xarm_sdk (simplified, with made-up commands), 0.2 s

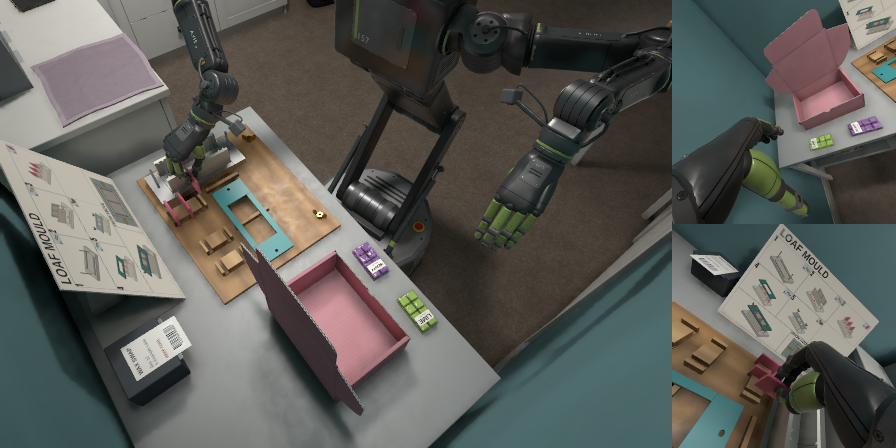R 573 -184 117, 12 -2 -99, 97 -21 13, 1, tips 15 38 124, 24 54 125, 6 53 126, -10 41 58, -21 40 53. L 345 441 289, 0 0 -100, -100 0 0, 96, tips 15 12 123, 21 -106 124, 4 -106 125, -13 -107 122, -28 -104 102. Base. Camera 874 468 942, -43 -31 -85, -63 78 3
right.set_servo_cartesian([573.4, -184.0, 117.4, 172.7, -0.3, 78.0])
right.set_gripper_position(9)
right.move_thumb(15.0, 37.5, 123.8)
right.move_index(23.6, 54.0, 124.8)
right.move_middle(5.5, 53.1, 125.5)
right.move_ring(-9.6, 40.6, 58.1)
right.move_little(-21.2, 40.2, 52.8)
left.set_servo_cartesian([345.2, 441.3, 289.1, 179.9, -0.2, -90.0])
left.set_gripper_position(850)
left.move_thumb(15.0, 12.0, 123.1)
left.move_index(21.1, -105.7, 124.2)
left.move_middle(4.0, -106.2, 125.3)
left.move_ring(-12.5, -106.9, 121.5)
left.move_little(-28.1, -104.4, 102.2)
base.move(0.0, 0.0, 0.0)

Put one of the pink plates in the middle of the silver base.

right.set_servo_cartesian([549.9, -215.6, 142.7, 172.9, -0.2, 77.5])
right.set_gripper_position(0)
right.move_thumb(16.8, 51.9, 118.9)
right.move_index(22.2, 47.3, 122.2)
right.move_middle(5.2, 45.4, 121.4)
right.move_ring(-9.6, 41.1, 57.0)
right.move_little(-21.2, 41.0, 51.0)
left.set_servo_cartesian([345.0, 441.2, 289.0, 179.9, -0.1, -90.0])
base.move(-0.1, -0.1, 0.0)
